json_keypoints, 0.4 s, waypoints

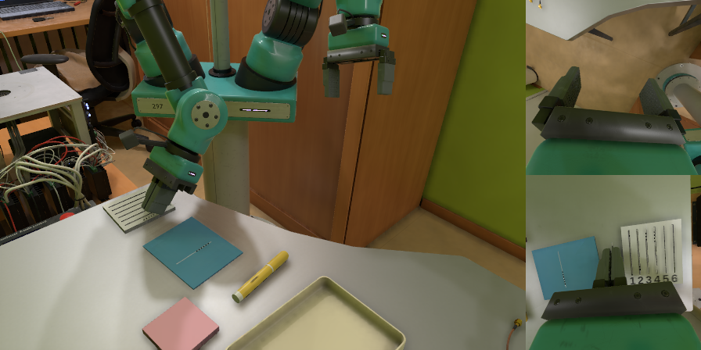R 658 -10 44, 49 -42 -76, -66 -75 -1, 1. L 517 345 224, 44 6 -90, -53 -79 -31, 94. Camera 1219 231 504, -83 -6 -56, -8 100 1
{"right": {"points": [599.0, 40.2, 136.1, 664.7, -2.4, 44.5, 650.7, -18.3, 44.4]}, "left": {"points": [464.6, 337.8, 332.1, 486.9, 299.7, 206.8, 547.1, 389.9, 241.9]}}

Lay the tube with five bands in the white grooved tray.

{"right": {"points": [558.5, -20.8, 131.1, 623.7, -65.5, 39.9, 606.2, -83.6, 39.8]}, "left": {"points": [464.5, 337.8, 332.1, 486.8, 299.8, 206.8, 546.9, 390.0, 242.0]}}
